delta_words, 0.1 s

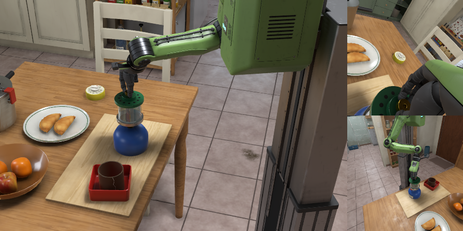R -140 841 1374, 0 100 -1, -35 0 94, 16, tips 15 32 123, 23 63 124, 4 63 124, -10 40 60. Base. Camera 1086, 1 56 83, 100 -1 0

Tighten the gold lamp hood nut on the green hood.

R down 4 away 1 tipnear 1 cw 9 close 15t505541477i497478491m501480490r500500498 B500500500
